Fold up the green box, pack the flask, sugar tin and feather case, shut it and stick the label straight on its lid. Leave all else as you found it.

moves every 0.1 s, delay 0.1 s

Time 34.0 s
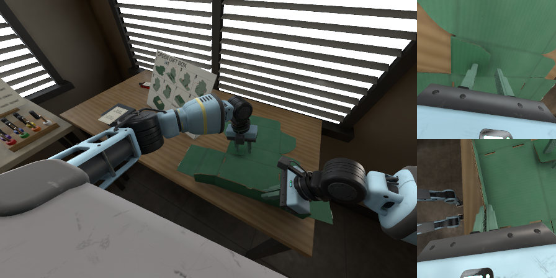C548 R544622296453587518535499593003e626558235 L539631348524597491590474466040e456573320 E522548

hold
hold
L498486499500501500500
L495471496501504499490
L486462491503511498500
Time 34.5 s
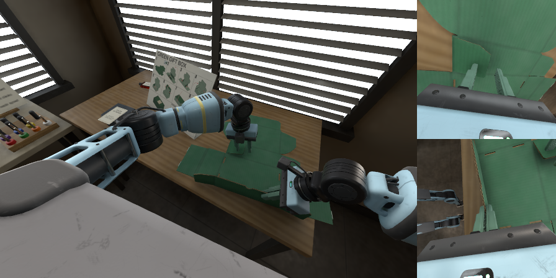C548 R544622295453587518535500594002e626558235 L538625347524597491589474463037e454571321 E522548

L474464485504518498484
L469467480505523498500e461486508
L467473475505526498494
L468481469506529498500
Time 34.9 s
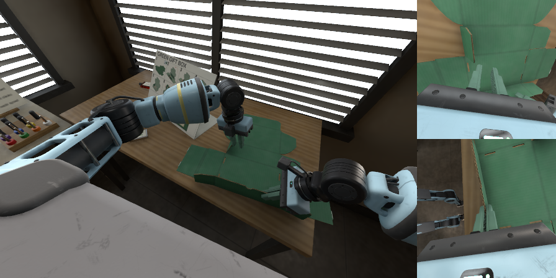C548 R544622296453587518535500593002e626558235 L526610339524597491572476435015e438566325 E522548

L468489464507532497495
L469495460508534497500
L469499458508535497500
L469501457508535497500e468498494
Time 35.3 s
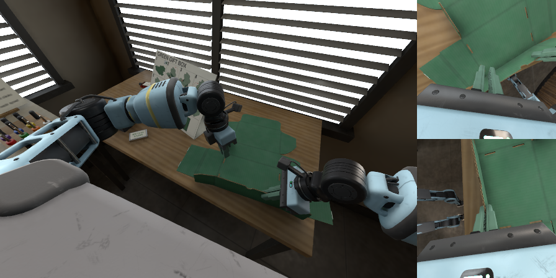C548 R544622296453587518535500593002e626558235 L512607323525597492531484406010e422566323 E522548

L469501457508535497490
L470501459507535497500
L472504461507533498500
L478514470505525498500
